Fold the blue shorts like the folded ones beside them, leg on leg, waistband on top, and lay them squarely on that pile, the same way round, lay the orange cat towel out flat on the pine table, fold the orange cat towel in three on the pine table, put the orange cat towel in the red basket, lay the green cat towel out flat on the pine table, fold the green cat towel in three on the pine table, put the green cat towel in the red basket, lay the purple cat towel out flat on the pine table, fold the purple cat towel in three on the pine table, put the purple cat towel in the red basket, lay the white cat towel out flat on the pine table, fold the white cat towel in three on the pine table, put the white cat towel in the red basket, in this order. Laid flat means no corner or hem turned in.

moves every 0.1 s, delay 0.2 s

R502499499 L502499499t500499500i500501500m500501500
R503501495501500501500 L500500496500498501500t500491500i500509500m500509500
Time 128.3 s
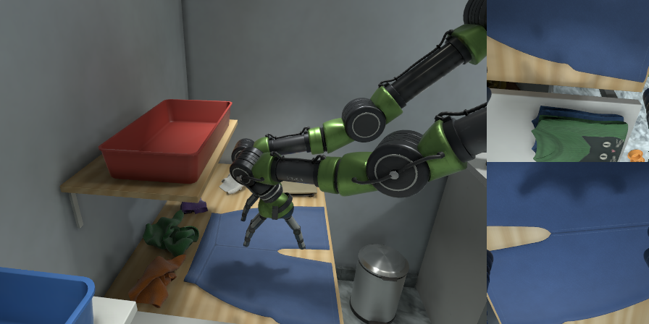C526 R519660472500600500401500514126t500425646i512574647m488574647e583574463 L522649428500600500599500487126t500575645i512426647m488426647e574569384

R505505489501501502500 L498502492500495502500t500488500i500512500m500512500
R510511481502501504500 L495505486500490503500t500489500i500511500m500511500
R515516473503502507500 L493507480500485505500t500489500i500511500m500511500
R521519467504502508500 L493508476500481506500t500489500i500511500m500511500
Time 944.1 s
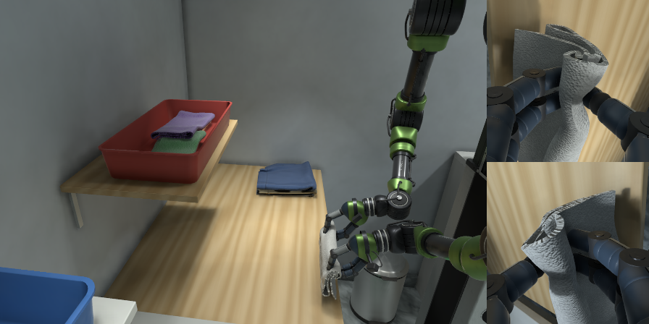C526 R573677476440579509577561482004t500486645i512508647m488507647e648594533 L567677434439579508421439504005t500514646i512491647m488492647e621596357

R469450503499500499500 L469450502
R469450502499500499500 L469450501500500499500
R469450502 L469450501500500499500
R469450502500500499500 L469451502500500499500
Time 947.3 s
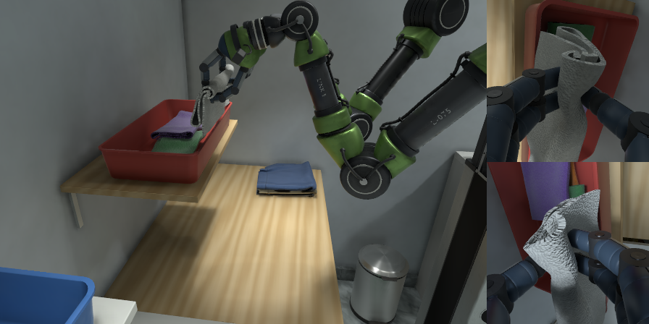C526 R488547476445583508581555482004t500487645i512508648m488507648e578582482 L481547433445583507417444505005t500513646i512491647m488492648e567584411

R501498500
hold
hold
hold
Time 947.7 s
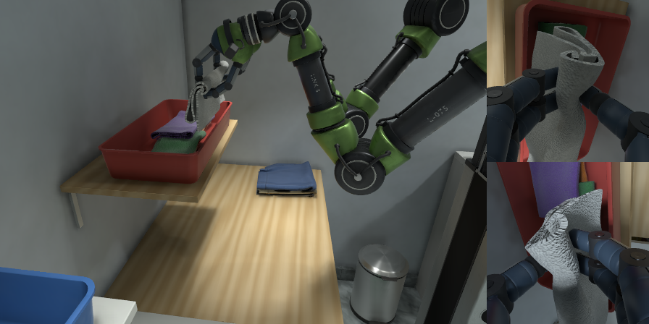C526 R486546476445583508581556482004t500487645i512508648m488507647e577581482 L480546433445583508417444505005t500513646i512491647m488492648e566583411

hold
hold
R503499500
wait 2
L502499500
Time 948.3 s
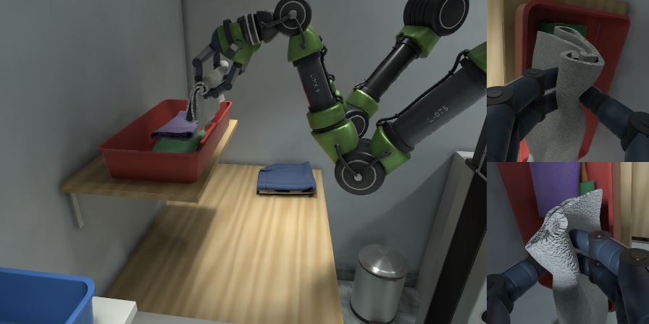C526 R486546476445583508581556482004t500487645i512508648m488507648e577582482 L480546433444583508417444505005t500513646i512491647m488492648e566583411

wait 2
R495499502 L496499501
R488499503 L489499502500500499500
R479499505 L480498504
R471499506499500499500 L473498506
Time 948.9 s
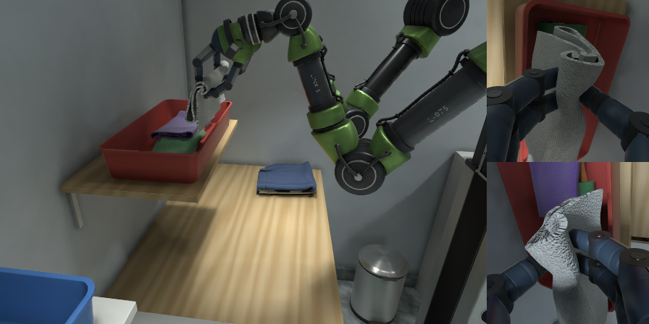C526 R486546476445583508581556482004t500487645i512508648m488507648e577581482 L480546433444583508417444505005t500513646i512491647m488492648e566583411

R467499507 L468499506500500499500
R465499507 L466499506
R465499507 L466499506
R466499506500500500500 L467498506
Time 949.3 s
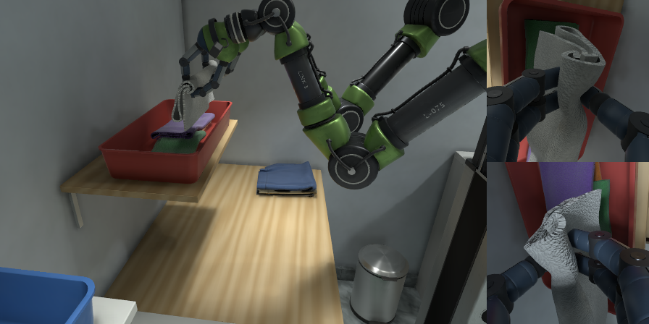C526 R477546478446584508582555481004t500487645i512508648m488507648e572578483 L471546435446584507417445505005t500513646i512491647m488492648e562580412

R466499505 L467500506501500500500
R466501506 L467502505
R466503506 L466504505500500500500
R466506506 L466507505
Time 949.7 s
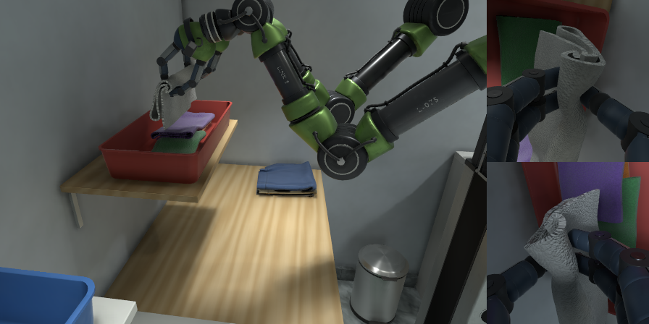C526 R463546480446584508582554481004t500487645i512508648m488507648e565571484 L457546437446584508416446505005t500513646i512491647m488492648e554573413

R467509505 L467510505
R468511505 L468512505
R470514505 L470515505
R473517505 L472518504
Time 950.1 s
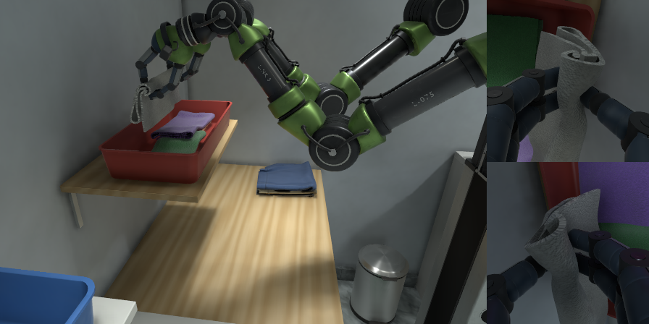C526 R450549482446584508582554481004t500487645i512508648m488507648e560566486 L445549439447584508416446505005t500513646i512491647m488492648e550568413

R478522504 L478524503
R483525503 L484528502
R492527501 L493531501
R501528500500500500500 L501533500
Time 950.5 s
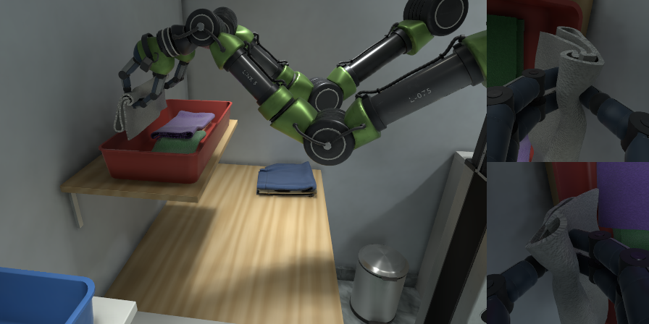C526 R441555483446584508582554481004t500487645i512508648m488507647e558564487 L435556440447584508416446505005t500513646i512491647m488492648e548567412

R508528499499500499500 L508535499500500499500
R513527499 L512533499
R517525498499500497500 L517532498500500497500
R521523498500500496500 L520530497500500496500
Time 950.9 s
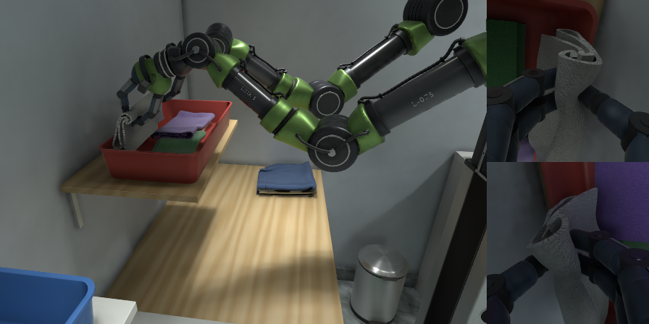C526 R440564483447584507582554481004t500487645i512508648m488507648e560567487 L434566440447584508416446505005t500513646i512491647m488492648e551570411

R524521497499500495500 L523528497499500495500
R525520497499500494500 L525525496499500494500
R525518497499500493500 L525522496499500493500
R523515497499500492500 L523518496499500492500
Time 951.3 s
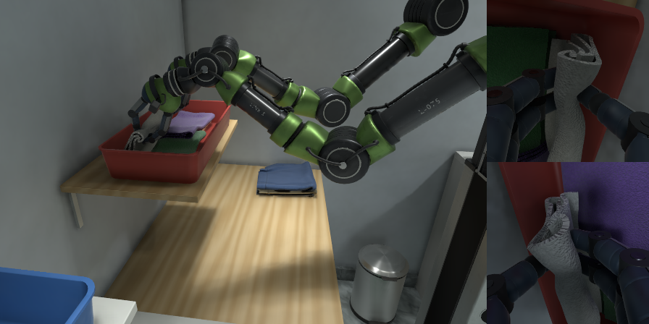C526 R447573482450587506585550481004t500487645i512508648m488507648e567574487 L441578440451587507413450505005t500513646i512491647m488492648e559578410

R519512497499500493500 L519514497499500493500
R515508498499500494500 L515509497499500494500
L509505498
L505502499
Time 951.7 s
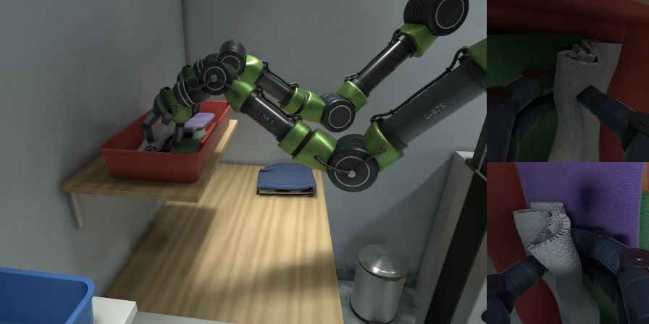C526 R454578481457590506588543481004t500487645i512508648m488508648e569576487 L448584439457590507410457506005t500513646i512490648m488491648e561580409

R503500500
hold
hold
hold
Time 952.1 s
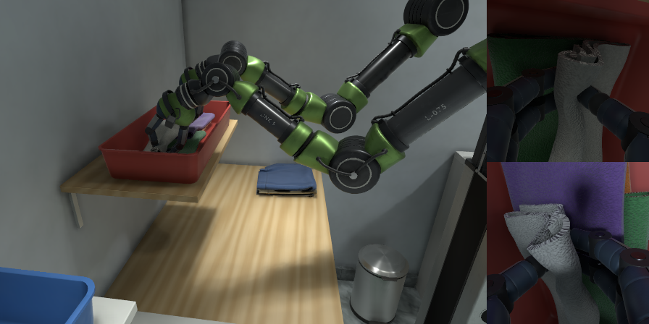C526 R456580481460591505589541481004t500487645i512508648m488508648e570576487 L450586438460591506409460506005t500513645i512490648m488491648e562581409

Rt500529483i500476486m500475486 L502499500t500471482i500525486m500525486
R502499500t500512493i500493494m500493494 Lt500488493i500508494m500508494
R503498500t500491499i500513498m500513498 L503499500t500509499i500488498m500487498
Rt500483501i500520499m500520499 L503498499t500517500i500482499m500480499
R504499500t500480502i500521500m500521500 L504498499t500520501i500481500m500479500
Ri500514500m500515500 Lm500486500
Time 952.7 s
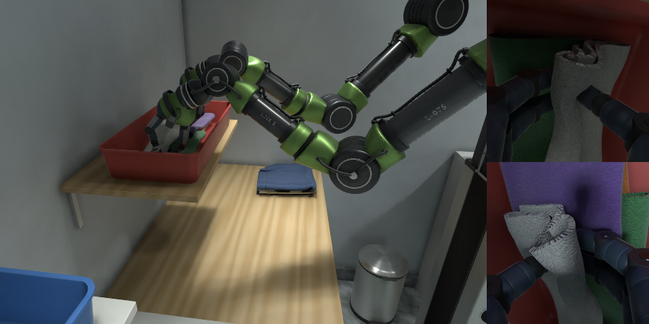C526 R456580481460591505589540481012t500484644i512514646m488514646e570577487 L451586438460592506409460506013t500516644i512485646m488486646e562581409

R503499500t500495500i500505500m500505500 L503499500t500505500i500495500m500495500
R503498499t500501500 L503499500t500499500m500501500
Rt500502500i500499500 L503499500i500501500
R503499499m500499500 L503499500
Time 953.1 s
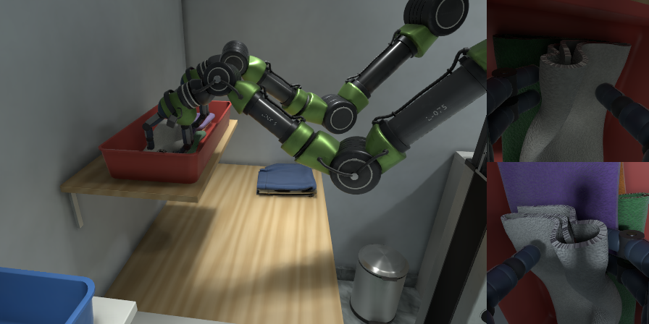C526 R457580481460591505589540481045t500468646i512530646m488531647e570577487 L451585438460592506409460506046t500532645i512470646m488469646e562581408

R503499500i500499500m500499500 L503499500i500501500
R504498500 L504499500
hold
R503499500 L503499500
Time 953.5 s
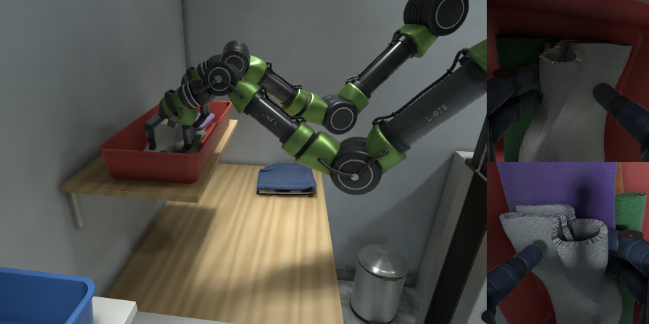C526 R457580481460591505589540481043t500470646i512530646m488530647e570577487 L452585438460592506409460506042t500530645i512470646m488471646e563582408

hold
R502499500 L502499500
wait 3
R503499500500500498500 L503499500499500498500
R505499499500500496500 L504499499499500496500
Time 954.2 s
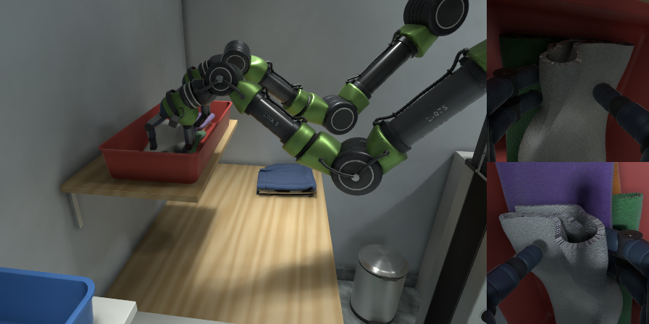C526 R458579481460591505589540481042t500470646i512529646m488529647e571578487 L452585438460592506409460506042t500530645i512471646m488471646e563582408

R508499498499501492500 L506499499498500493500
R510499498498501490500 L508499499498499490500
R510499498498500488500 L509498499498499488500
R510499499498500487500 L509498499498500487500
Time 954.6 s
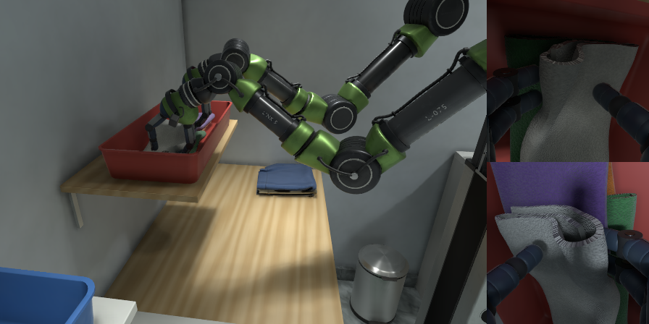C526 R459579480465594505591535480042t500470646i512529646m488529647e569576487 L454585438465594505407465506042t500530645i512471646m488471646e561580409

R509498499498500488500 L508497498498500488500
R509498499499500489500 L508497498498500490500
R507497499499500492500 L507497499499500492500
R506497500499500494500 L506498500499500494500
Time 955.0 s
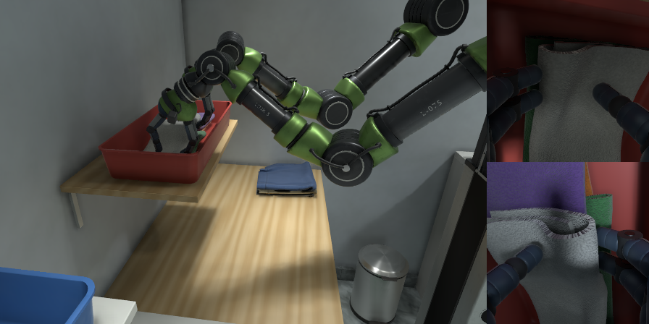C526 R462579480479598503595521479042t500470646i512529646m488529647e565572487 L456585437479598503402479507042t500530645i512471646m488471646e557576410

L504498500
L503498500500500498500
R502500500500500499500
hold
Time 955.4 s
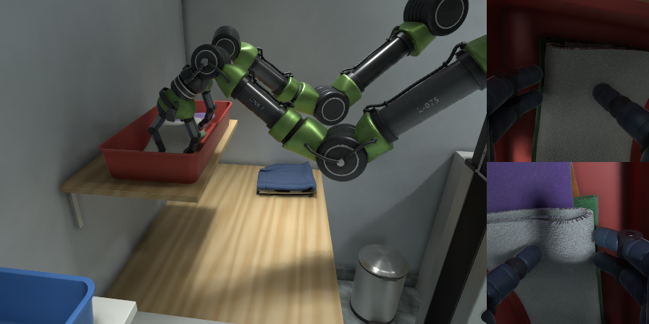C526 R464579480485599502597515479042t500470646i512529646m488529647e563570487 L458585437485599502401485507042t500530645i512471646m488471646e555575411

hold
hold
R502494501500500501500 L501495499500500501500
R502487503500500503500 L502489499500500503500
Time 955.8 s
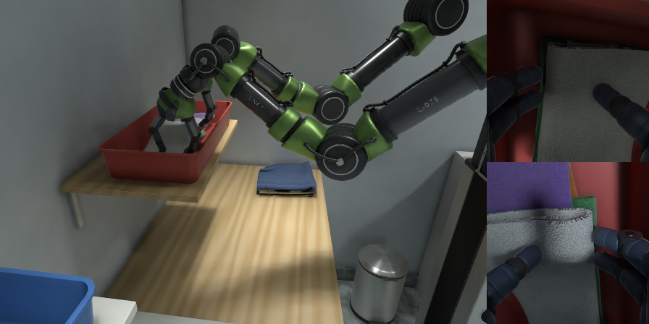C526 R464579480486599502597514479042t500470646i512529646m488529647e563570487 L458585437486599502401486507042t500530645i512471646m488471646e555574411

R503479505501500505500 L503481499501500505500
R505473507501500507500 L504474499501500506500
R507470508501500508500 L505470498501500508500
R508469508501500509500 L505467498501500509500
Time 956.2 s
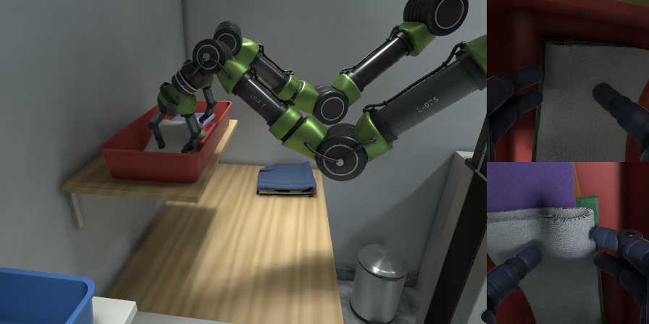C526 R464575481483598503596518479042t500470646i512529646m488529647e563570487 L458581437483598502402483507042t500530645i512471646m488471646e555574411

R508471508502500510500 L507467498501500510500
R509473507502500511500 L508467499502500511500
R511475507502500512500 L510468499502500513500
R514477506502500513500 L512469499502500514500
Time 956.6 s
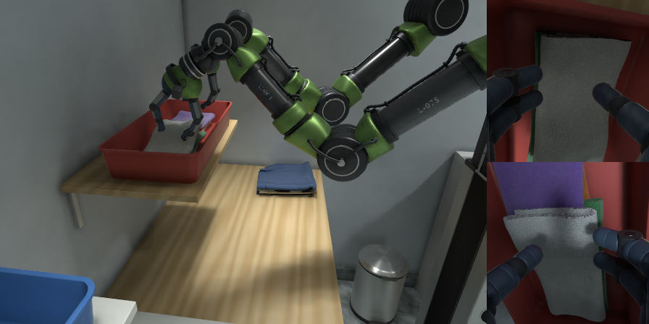C526 R466564483472596504594528480042t500470646i512529646m488529647e564571488 L459570436472596504404472506042t500530645i512471646m488471646e556575411

R517479506502500514500 L516470498502500514500
R520481505502500514500 L519472498502500513500
R522484505502500513500 L521476497502500512500
R522487504502500511500 L520481497501500511500
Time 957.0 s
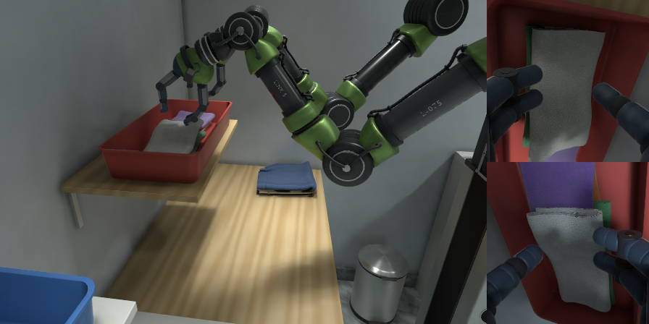C526 R470557486457590506588543480042t500470646i512529646m488529647e568575488 L463559436457590506410457505042t500530645i512471646m488471646e559578411

R518491503502500508500 L517486497501500509500
R514494501501500506500 L513490498501500506500
L508495499
R504498500
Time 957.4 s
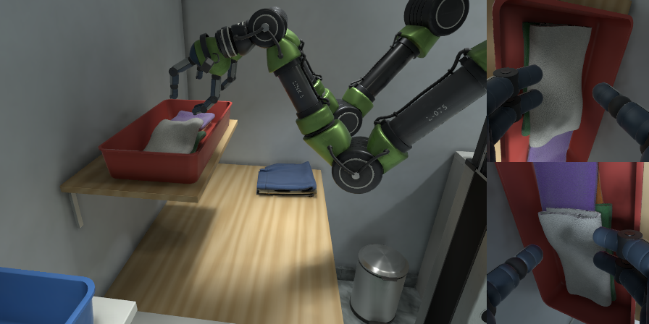C526 R476552487446584508582554481042t500470646i512529646m488529647e575581489 L469553435446584507416446505042t500530645i512471646m488471646e564582410

R502499500 L502499500
hold
hold
R507499500500500501500t500492500i500508500m500508500 L507499499500500501500t500509500i500491500m500491500
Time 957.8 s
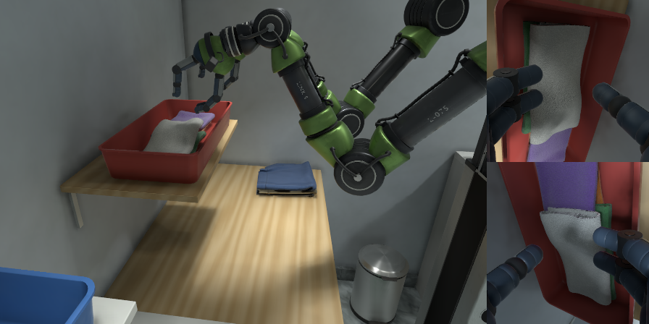C526 R477552487445583508581556481042t500470646i512529646m488529647e576583489 L470552435445583508417445504042t500530645i512471646m488471646e565583410

R513499501501500502500t500483500i500517500m500517500 L513499497500500502500t500517500i500483500m500482500
R521500501501500503500t500476500i500524500m500524500 L521500496501500504500t500525500i500476500m500475500
R528501502501500504500t500473500i500527500m500527500 L526502494501499504500t500527500i500473500m500472500
R531504502500500504500t500473499i500526500m500523500 L530503493501499505500t500528500i500474500m500474500
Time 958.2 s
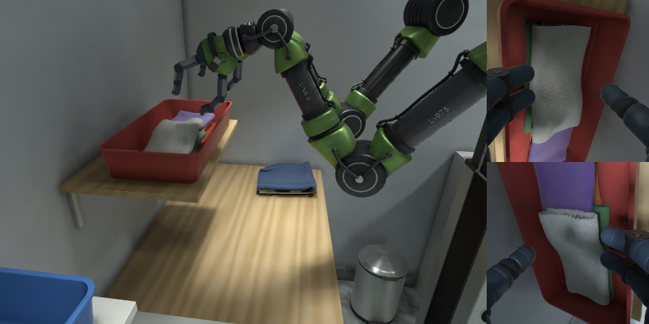C526 R480552488443582508580557482071t500455646i512543647m488543647e579584489 L473552434443582508418443504072t500545646i512456647m488456647e568585410

R532505503500501505500t500481500i500519500m500519500 L530504492501499505500i500479500m500480500
R532506504500501505500t500487500i500513500m500514500 L530506492501500505500t500512499i500486499m500487499
R531507504500501505500t500494500i500507500m500509500 L529507492501500504500t500505500
R531508504501500504500m500504500 L529508492501500504500i500498500
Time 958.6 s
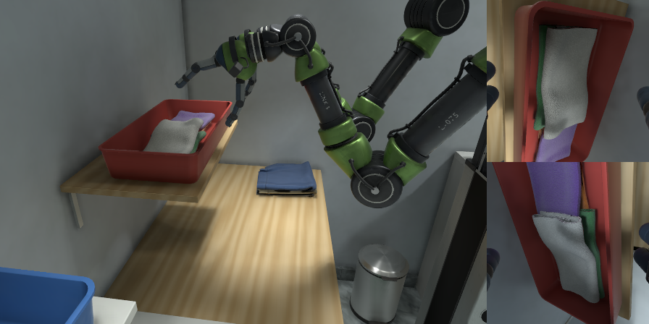C526 R490553488439579509577561481122t500429646i512569647m488568647e586589490 L482553432439579508421438503125t500571646i512430647m488430647e575589408

R530509504501500504500i500501500 L529508491501499504500m500499500
R530510505500500503500 L528509491501499504500
R530511505500501503500 L527511490
R529513506 L526513490500500502500
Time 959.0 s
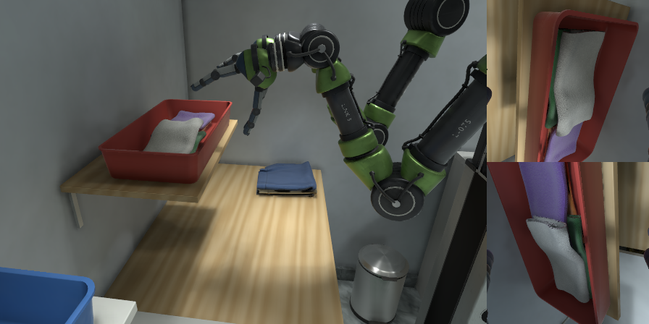C526 R500556490435576509573565482126t500426646i512574647m488574647e597595491 L491556429435575509424435502126t500575646i512425647m488426646e585595404

R527515506 L525515490
R526517506500500501500 L524517490500500501500
R525518506 L522519490
R524520506500501501500 L521520490501499501500
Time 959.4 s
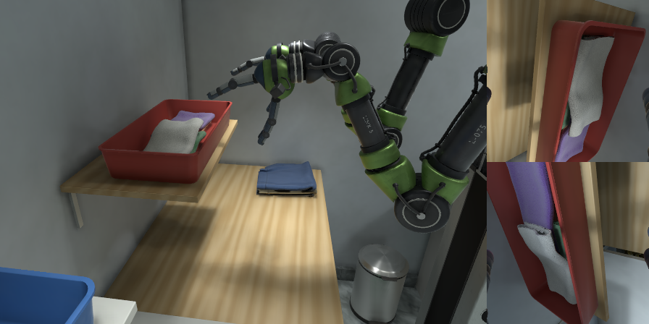C526 R509561492433574510572567481126t500426646i512574647m488574647e609599493 L500561426433574509426433502126t500575646i512426647m488426646e596599399

R523521506 L521521490
R522521506 L520521490
R521522506 L519522490
R520522506499500501500 L518522490
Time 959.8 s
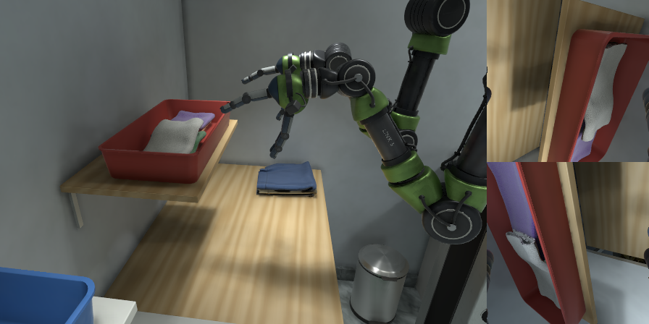C526 R518569495433573510571568480126t500426646i512574647m488574647e626602497 L507569422432573509427432500126t500575646i512426647m488426646e612602392

R520524505 L517524490
R520524505 L517524491
R519525505500501500500 L517525491500499500500
R518525505 L516525491
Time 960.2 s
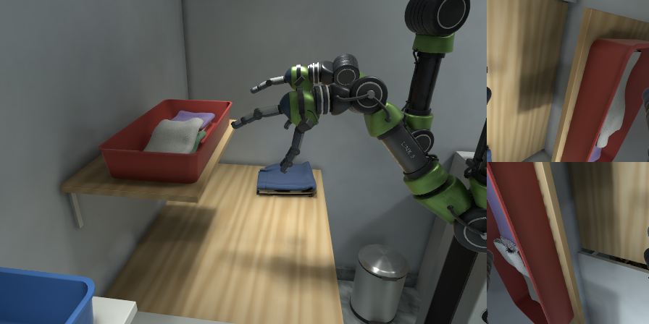C526 R524577497432573509571568480126t500426646i512574647m488574647e641602500 L513577419432573509427432500126t500575646i512426647m488426646e625602386

R517525505500501499500 L515526491501499499500
R516526505 L514526491
R515526504499500499500 L513526491
R513525504 L511525492
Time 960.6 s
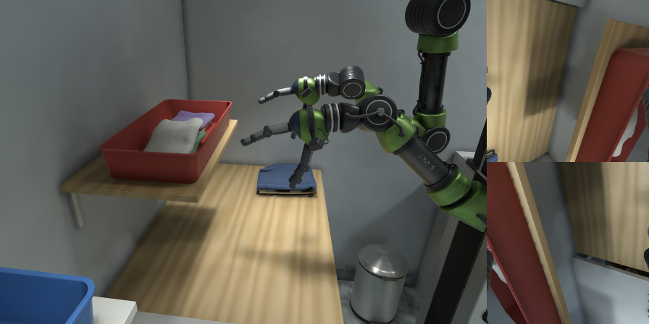C526 R529584498433573510571568479126t500426646i512574647m488574647e650601501 L518584417433573509426433499126t500575646i512426647m488426646e634601382

R511522503 L509522493
R508518502 L507518495
R505514502500501500500 L505513496
R503508501 L503508498
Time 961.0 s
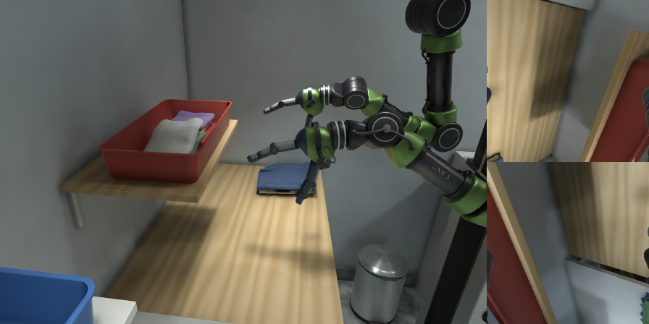C526 R533593500433574509571567479126t500426646i512574647m488574647e660598503 L521593414433574509426433499126t500575646i512426647m488426646e643598378

hold
hold
hold
hold
